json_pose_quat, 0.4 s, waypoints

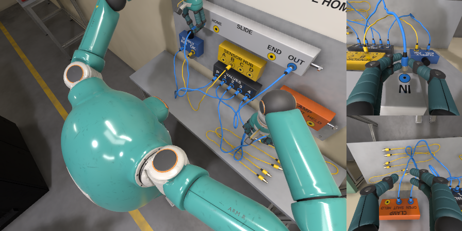R 338 -333 1053, 12 -1 -99, 0 100 -1, 24, tips 0 -21 145, 12 20 146, -12 20 146. L 507 124 1178, 7 0 -100, 1 100 0, 9, tips 0 15 145, 12 -12 146, -12 -12 146. Base. Camera 11 -368 1675, 26 44 -86, 72 -68 -13
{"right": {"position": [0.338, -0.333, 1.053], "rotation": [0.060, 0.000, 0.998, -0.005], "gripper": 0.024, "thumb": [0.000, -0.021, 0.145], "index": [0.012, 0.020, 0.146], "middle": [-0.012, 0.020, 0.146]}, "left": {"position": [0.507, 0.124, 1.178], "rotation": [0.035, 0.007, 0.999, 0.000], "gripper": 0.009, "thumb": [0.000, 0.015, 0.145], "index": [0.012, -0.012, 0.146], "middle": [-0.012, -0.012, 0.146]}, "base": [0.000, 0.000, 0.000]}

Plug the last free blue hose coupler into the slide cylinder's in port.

{"right": {"rotation": [0.061, 0.000, 0.998, -0.005]}, "left": {"position": [0.510, 0.124, 1.178], "rotation": [0.037, 0.006, 0.999, 0.000], "gripper": 0.000, "thumb": [0.000, -0.002, 0.137], "index": [0.012, 0.001, 0.140], "middle": [-0.012, 0.000, 0.141]}}
